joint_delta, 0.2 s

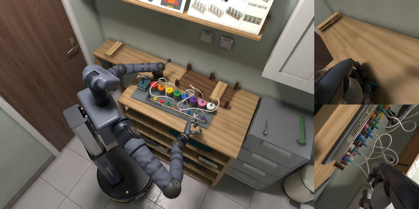R joints 33 81 -69 125 -62 -39 44, 529 -315 1019, 94 -34 -4, 34 94 6, 11, tips 17 29 107, 18 65 108, 6 44 74, -10 41 66, -22 40 59. L joints 59 32 -62 69 35 -97 130, 643 314 864, 22 -16 -96, 9 -98 18, 9, tips 18 -30 105, 17 -65 108, 6 -43 74, -10 -40 66, -22 -39 60. Torso joints 722. Base. Camera -60 -730 2204, 31 49 -81, 83 -56 -3

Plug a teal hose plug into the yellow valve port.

R501498500500504501495501t500500500i500500500m500500500r500500500l500500500 L501505486492486524467501t499501501i501500500m500500500r500500500l500500500
